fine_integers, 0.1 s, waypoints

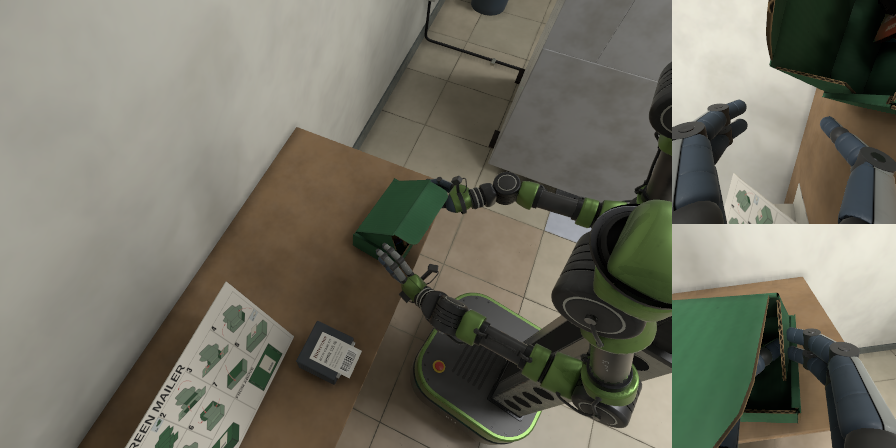R 482 -105 909, 94 10 -34, 10 -99 0, 0, tips 0 -6 142, 12 10 146, -12 9 145. L 455 160 945, 97 -22 9, 6 -17 -98, 81, tips 0 50 145, 12 -49 147, -12 -49 146. Base. Camera 254 632 2043, 29 -38 -88, -81 -58 -1
48208,-10540,90927,-25199,-1265,-17706,0,0,-643,14235,1152,996,14558,-1151,900,14532,45456,15982,94467,-11537,12358,-15351,8149,0,4986,14535,1152,-4871,14677,-1152,-4873,14648,0,0,0

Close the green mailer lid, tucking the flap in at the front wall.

48214,-10488,90815,-25305,-1256,-17662,0,0,101,13929,1151,496,14458,-1152,205,14239,49465,16441,93102,-8095,14629,-14401,8184,0,5014,14533,1151,-4867,14659,-1152,-4892,14638,-15,-15,5
